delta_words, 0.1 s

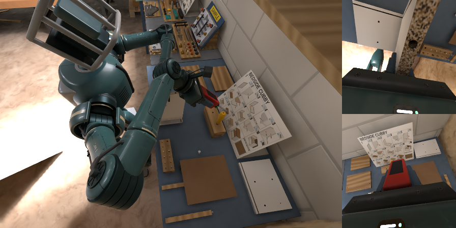R 139 461 357, 70 71 10, 15 -1 -99, 42. L -32 683 503, -1 100 -2, 15 -1 -99, 16. Base. Camera 1712, 1 85 53, 100 -1 0

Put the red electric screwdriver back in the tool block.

R left 1 up 1 tipaway 0 close 21 L up 3 tipaway 1 close 16 B500500500
